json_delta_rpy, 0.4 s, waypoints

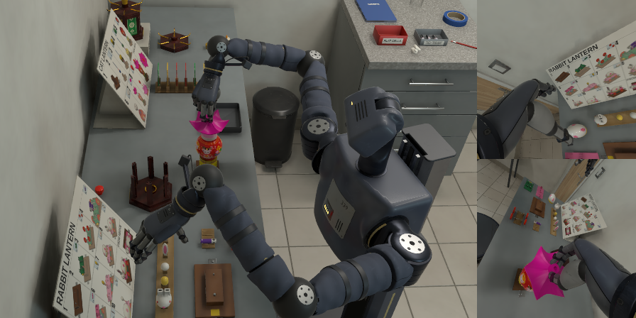R 304 -519 240, 1 -1 -100, 62 79 0, 13, tips 15 32 124, 24 60 125, 6 60 125, -10 43 56, -22 41 51. L 610 20 342, 0 0 -100, -100 0 0, 96, tips 15 12 123, 21 -106 124, 4 -106 125, -13 -107 122, -28 -104 102. Base. Camera 804 872 1429, -30 -67 -68, -93 35 6

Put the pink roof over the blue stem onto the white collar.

{"right": {"position": {"x": -1.4, "y": 0.0, "z": -30.8}, "grip": 0.00, "thumb": {"thumb_x": 1.3, "thumb_y": 9.8, "thumb_z": -2.8}, "index": {"index_x": -0.8, "index_y": -4.3, "index_z": -1.2}, "middle": {"middle_x": 0.4, "middle_y": -4.4, "middle_z": -1.8}, "ring": {"ring_x": -0.1, "ring_y": 0.2, "ring_z": -0.2}, "little": {"little_x": 0.5, "little_y": -0.2, "little_z": 0.3}}, "left": {"position": {"x": -0.1, "y": 0.0, "z": 0.1}}}
